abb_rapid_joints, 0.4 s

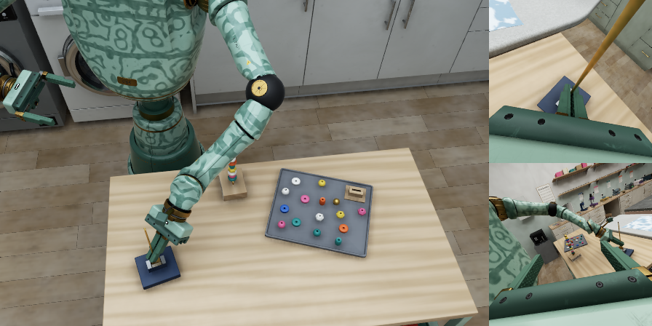R joints 23 55 -40 120 146 -50 124, 345 -83 317, 2 100 -7, 99 -3 -14, 110. L joints 70 41 -108 79 32 -19 -113, 590 217 82, 65 -32 -69, -45 -89 0, 3. Torso joints 475. Base. Camera 1075 565 1204, -59 -14 -80, -23 97 0
T_ROB_R: MoveAbsJ [23.4,54.6,-39.5,120.3,145.9,-49.5,123.7], vmax, fine, tool0;
T_ROB_R: g_MoveTo 110.0;
T_ROB_L: MoveAbsJ [70.1,41.2,-107.6,78.8,31.5,-19.2,-113.4], vmax, fine, tool0;
T_ROB_L: g_MoveTo 2.8;
Set_torso [474.7];
Set_base [0.0,0.0,0.0];

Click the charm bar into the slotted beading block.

T_ROB_R: MoveAbsJ [23.4,54.6,-39.5,120.3,146.0,-49.6,123.7], vmax, fine, tool0;
T_ROB_L: MoveAbsJ [69.6,40.5,-107.8,77.5,31.4,-18.2,-113.5], vmax, fine, tool0;
T_ROB_L: g_MoveTo 0.0;
Set_base [0.2,-0.2,0.0];
